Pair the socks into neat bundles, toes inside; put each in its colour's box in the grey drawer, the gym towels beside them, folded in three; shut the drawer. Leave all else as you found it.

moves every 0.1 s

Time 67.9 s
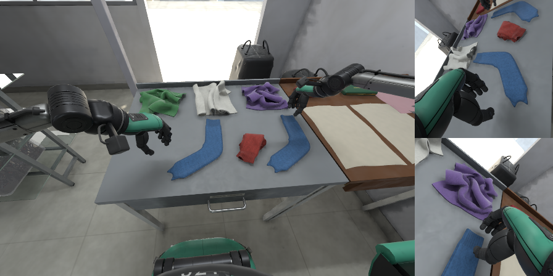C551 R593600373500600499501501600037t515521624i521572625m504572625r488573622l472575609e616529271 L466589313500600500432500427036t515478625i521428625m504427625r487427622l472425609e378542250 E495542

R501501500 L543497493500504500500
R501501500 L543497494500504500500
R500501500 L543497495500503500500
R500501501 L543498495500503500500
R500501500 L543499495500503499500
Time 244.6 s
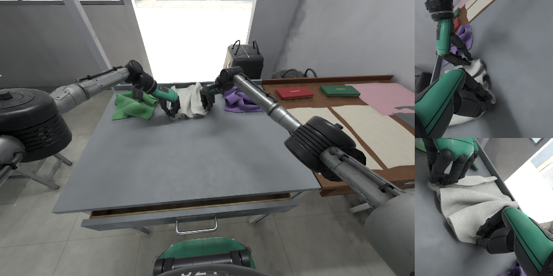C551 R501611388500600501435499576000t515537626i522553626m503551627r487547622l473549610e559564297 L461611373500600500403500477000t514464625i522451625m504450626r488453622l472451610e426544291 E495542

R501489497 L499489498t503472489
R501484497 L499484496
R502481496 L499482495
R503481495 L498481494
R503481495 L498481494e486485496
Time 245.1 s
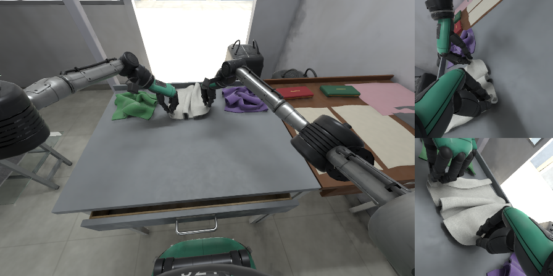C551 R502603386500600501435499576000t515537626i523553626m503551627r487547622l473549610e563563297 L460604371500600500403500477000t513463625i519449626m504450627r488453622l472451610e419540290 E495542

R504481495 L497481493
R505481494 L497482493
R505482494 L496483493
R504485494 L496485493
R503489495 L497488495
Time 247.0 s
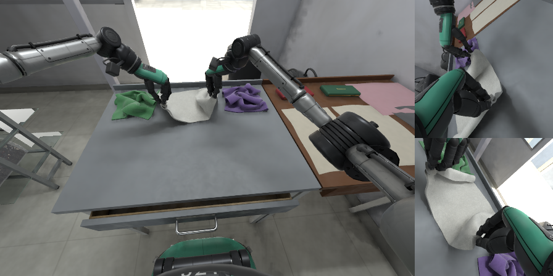C551 R508586379501600500434501575000t515537626i523553626m503551627r487547622l473549610e572560297 L457586364500600500403500476000t513463625i519449626m504450627r488453622l472451610e407530284 E495542

R509476488 L495477490e488485490
R509475488499498500500 L494475490500499500500
R509475488499498500500 L494474491
R509475489e511490500 L493475491499499500500
R510475490499498500500 L494475491499498500500
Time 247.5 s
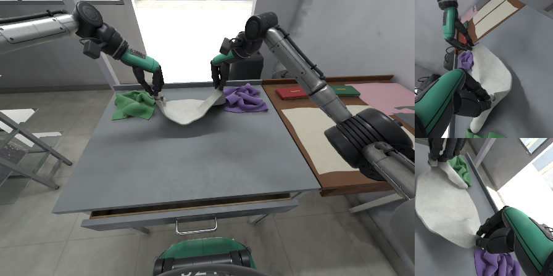C551 R512573373500600500432500573000t516537626i523553626m503551627r487547622l473549610e578557296 L453573359500600500403500474000t513463625i519449626m504450627r488453622l472451610e401523279 E495542

R510474491 L494474492
R509474491500498500500 L494474493
R509473492500498499500 L493473493500499500500
R509473492499498499500 L493474493e496487494
R510473493499498500500 L492473494500499500500
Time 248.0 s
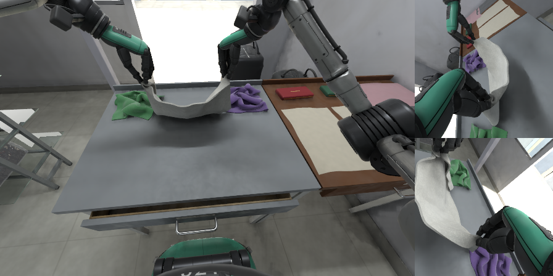C551 R517559368501600499429501571000t516537626i523553626m503551627r487547622l473549610e581552297 L450559356500600500404500472000t513463625i519449626m504450627r488453622l472451610e397518275 E495542

R510473493500498500500 L493473494
R509473493500498500500 L493473494500499500500
R509473494500498500500 L493474495
R508476496 L493477496499499500500
R507480497500499500500 L494480497
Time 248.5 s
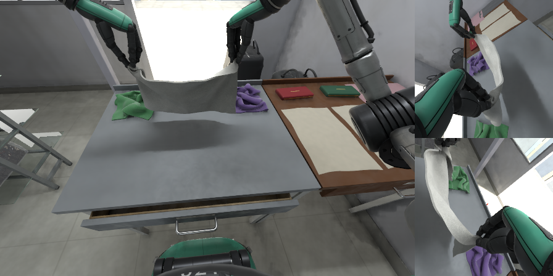C551 R522545366501600500427501569000t516537626i523554626m503551627r487547622l473549610e583546297 L446546353500600500404500471000t513463625i519449626m504450627r488453622l472451610e396513273 E495542

R505485497499499500500 L496485498e501493497
R504490498499499500500 L498489498e501492497
R502495499500499500500 Le501496499
hold
hold
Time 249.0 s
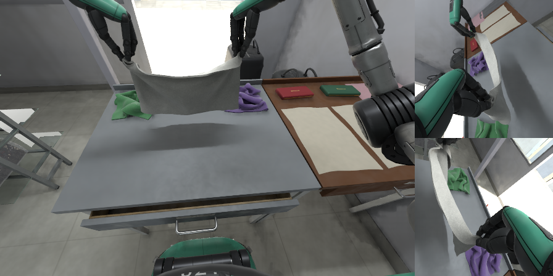C551 R524542365501600499426501568000t516538626i523554626m503551627r487547622l473549610e583544298 L445542352500600499404500471000t513463625i519449626m504450627r488453622l472451610e396510272 E495542

hold
hold
hold
hold
hold
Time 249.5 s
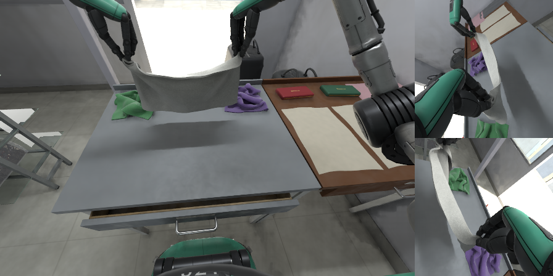C551 R523541365501600499426501568000t516538626i523554626m503551627r487547622l473549610e583544298 L445542352500600499404500471000t513463625i519449626m504450627r488453622l472451610e396510272 E495542

hold
L500499500501499500500
hold
L499499499500500500500
hold
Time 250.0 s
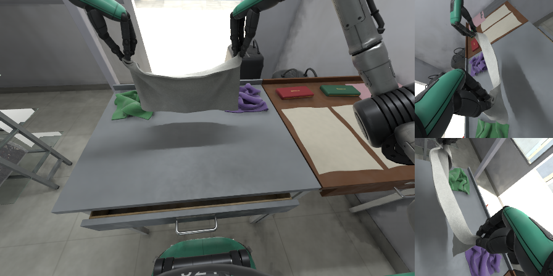C551 R523542365501600499426501568000t516538626i523554626m503551627r487547622l473549610e583544298 L445542352500600500405500470000t513463625i519449626m504450627r488453622l472451610e396510272 E495542

hold
hold
hold
hold
hold
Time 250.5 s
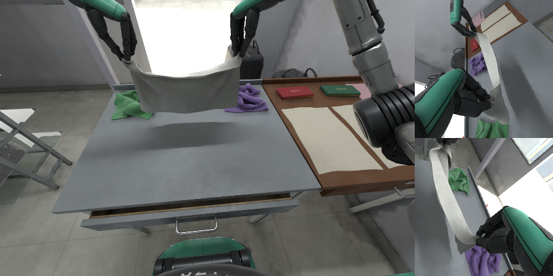C551 R523542365501600499426501568000t516538626i523554626m503551627r487547622l473549610e583544298 L445542352500600500405500470000t513463625i519449626m504450627r488453622l472451610e396510272 E495542

hold
hold
hold
hold
hold
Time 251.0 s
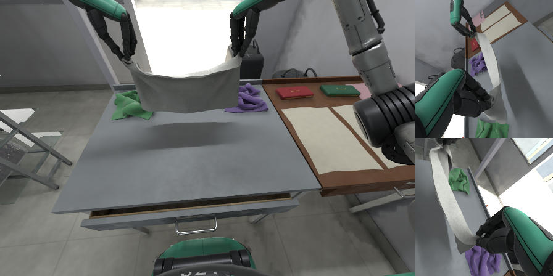C551 R523542365501600499426501568000t516538626i523554626m503551627r487547622l473549610e583544298 L445542352500600500405500470000t513463625i519449626m504450627r488453622l472451610e396510272 E495542

hold
hold
hold
hold
hold
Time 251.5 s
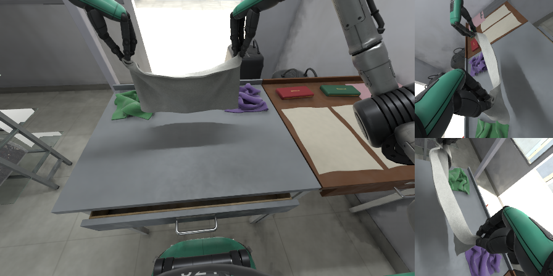C551 R523542365501600499426501568000t516538626i523554626m503551627r487547622l473549610e583544298 L445542352500600500405500470000t513463625i519449626m504450627r488453622l472451610e396510272 E495542

hold
hold
hold
hold
hold
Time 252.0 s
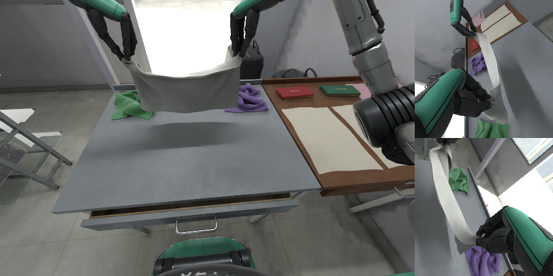C551 R523542365501600499426501568000t516538626i523554626m503551627r487547622l473549610e583544298 L445542352500600500405500470000t513463625i519449626m504450627r488453622l472451610e396510272 E495542

hold
hold
hold
hold
hold
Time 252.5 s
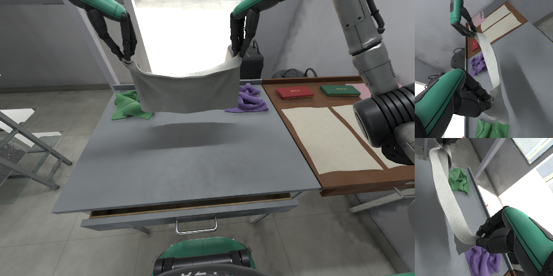C551 R523542365501600499426501568000t516538626i523554626m503551627r487547622l473549610e583544298 L445542352500600500405500470000t513463625i519449626m504450627r488453622l472451610e396510272 E495542

hold
hold
R501501502 L499501503
R502503505 L497503506500501500500
R504506509 L494507509
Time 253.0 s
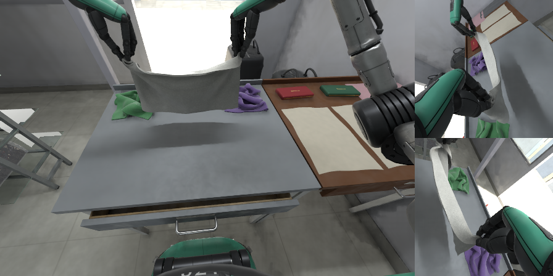C551 R524542366501600499426501568000t516538626i523554626m503551627r487547622l473549610e583544298 L444543354500600500404500471000t513463625i519449626m504450627r488453622l472451610e397511273 E495542

R505509510 L493511510500502500500
R504515506501500501500 L495516506
R503519499 L497519500500502500500
R503520491 L499520492
R502519486 L501519486
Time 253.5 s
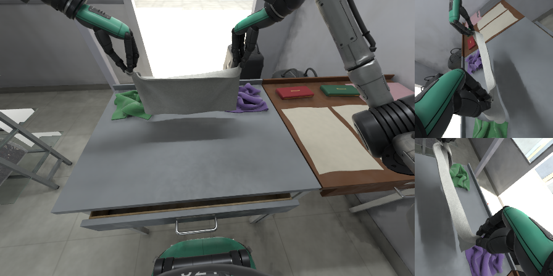C551 R526552366500600500426500568000t516538626i523554626m503551627r487547622l473549610e585549295 L442553354500600500404500474000t513463625i519449626m504450627r488453622l472451610e396515273 E495542

R502517483e515511488 L501518482
R502516481 L501516481
R502515480 L501514480
R502515479 L502515480
R502514480 L502515480500500500500e487503485
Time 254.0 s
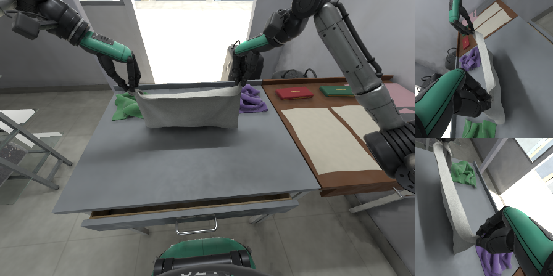C551 R527561357500600501426499568000t516538626i523554626m503551626r487547622l473549610e593556289 L443562344500600500404500473000t513463625i519449626m504450627r488453622l472451610e388519266 E495542

R502515480 L502515480e489502486
R502515480 L501515481
R502514481 L501515481
R502516481 L502516480
R502516481 L502515481
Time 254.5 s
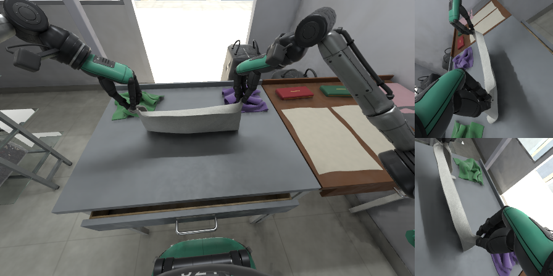C551 R528569346500600501426500568000t516538626i523554626m503551626r487547622l473549610e600560281 L444570334500600500404500473000t513463625i519449626m504450627r488453622l472451610e382521258 E495542

R502516481 L501516481
R502516481 L501516481
R502516481 L501517481
R502516482 L502517482
R502517482 L502517483
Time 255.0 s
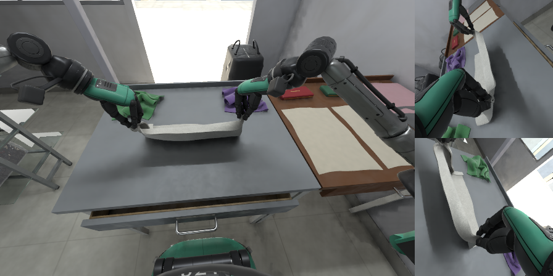C551 R529578336500600500426500568000t516538626i523554626m503551626r487547622l473549610e607563273 L445579324500600500404500473000t513463625i519449626m504450627r488453622l472451610e378525251 E495542

R501518483 L501517483e495503489
R501518483 L501518483
R502517482 L501518483
R502517482 L501518483
R502518483e511494484 L502518482
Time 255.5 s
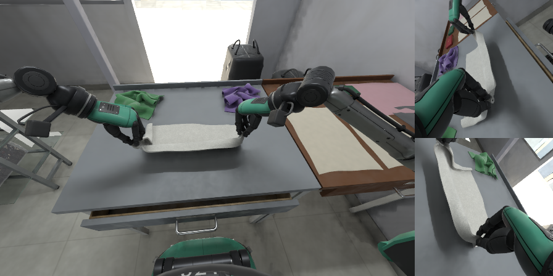C551 R530588327500600500426500568000t516538626i523554626m503551626r487547622l473549610e613563264 L446589315500600500404500473000t513463625i519449626m504450627r488453622l472451610e375528245 E495542

R502518483 L502518482
R502517482 L501517483
R502517482 L501518482
R502517482 L502517483
R502518483 L502517483
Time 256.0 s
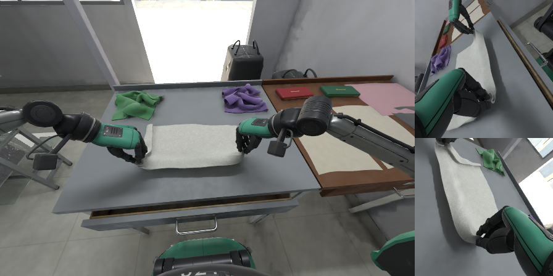C551 R530598318500600500426500568000t516538626i523554626m503551626r487547622l473549610e618560256 L447599306500600500404500473000t513463625i519449626m504450627r488453622l472451610e373531239 E495542

R502518483 L501517482
R501517482 L501518482
R501517483 L501517483
R502515485 L501516485
R502513487 L501513488
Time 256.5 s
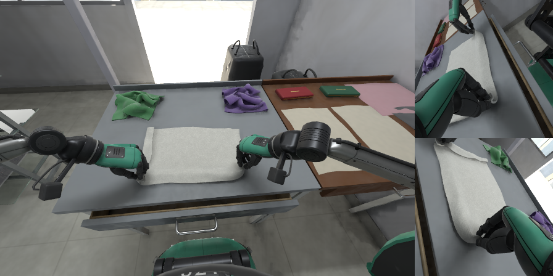C551 R531607309500600500426500567000t516538626i523554626m503551626r487547622l473549610e622556250 L448608297500600500404500473000t513463625i519449626m504450627r488453622l472451610e372534234 E495542

R501510491 L501510491
R500507494 L501506494
R500503497 L500503497
hold
hold
hold
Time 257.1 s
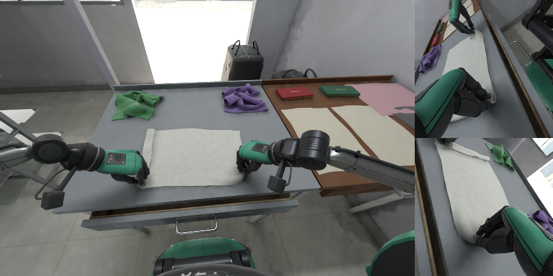C551 R531609307500600500426500568000t516538626i523554626m503550626r487547622l473549610e622555248 L448610295500600500404500473000t513463625i519449626m504450627r488453622l472451610e372535232 E495542

R501499499t501523491i497488496m501495497r500503500l499502500 L499499499t504477491i501510496m500506496r500497501l499497500
R502499498t500505496i498503499m500508499r499515502l497512502 L497499499t503495497i502494500m499492499r500491501l497488502
R503498497t499484499i499516500m500520500r499525501l498524501 L496498499t502515499i502477501m500479499r498473502l498477501
R503498497t500477499i500522500m501523500r499527500l500526500 L497498499t502523499i501478500m501474500r499472501l501471499
R503497497t500474499i500522498m501518499r501518499l501517499 L497497499t501526500i501476499m501481499r501481499
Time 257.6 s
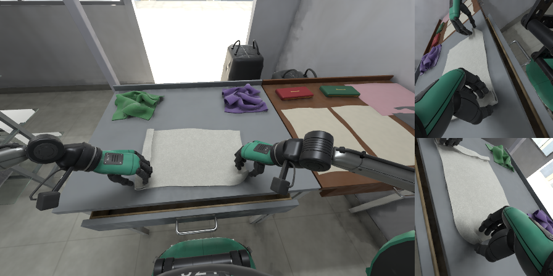C551 R532608306500600500426500567034t515522625i521571627m504570626r486573623l471574611e623552247 L446610295500600500404500473034t515478624i521429626m504427626r486427624l471425610e372535231 E495542

R503496498t500486500i500513499m501513499r501510499l501510499 L497496499t500514500i500488499m500488499r501491498l502490499
R502495498t500496500m500507500r501504499l501506499 L497494499t500504500m500496499r501495498l501496499
R502494497 L497494499i500499500
R503493497 L496493499r500498500
R503493498 L496492499
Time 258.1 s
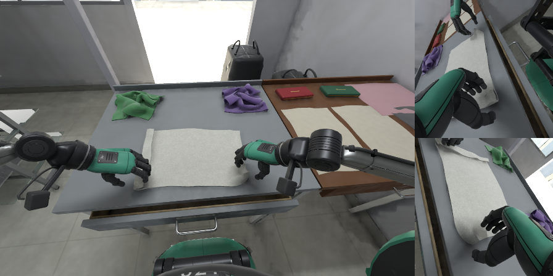C551 R534605305500600500426500567051t515514625i521580626m504580626r487580622l472582609e625548246 L445607294500600500404500473050t515486624i521420625m504421625r488420621l472418609e371535228 E495542

R502494499 L497492499
R501496500 L497492499
R501498500
L499498500
R500499500
hold
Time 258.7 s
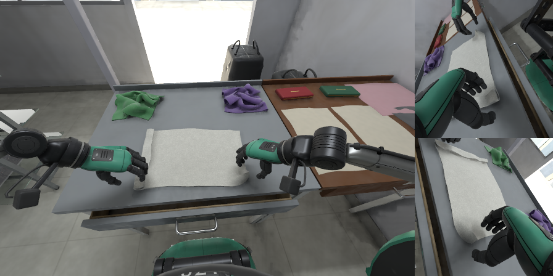C551 R534604305500600500426500567051t515514625i521580626m504580626r487580622l472582609e625545246 L444604294500600500404500473050t515486624i521420625m504421625r487420622l472418609e371535226 E495542

R499499501t500505500i500497500m500497500r500497500l500498500 Lt500497500i500503500m500502500r500503500l500504500
R496499505500499500500t500510500i500491500m500491500r500492500l500492500 L501500501t500491500i500508500m500508500r500508500l500510500
R492498509499497500500t500513500i500488500m500487500r500488500l500489500 L502500502500501500500t500488500i500512500m500512500r500512500l500514500
R487497516499494500500t500511500i500488500m500488500r500488500l500489500 L503500503500502500500t500489500i500512500m500512500r500512500l500508500
R481497521500491500500t500505499i500497499m500498499r500494500 L503499504500503501500t500499500i500502500m499500500r500506500
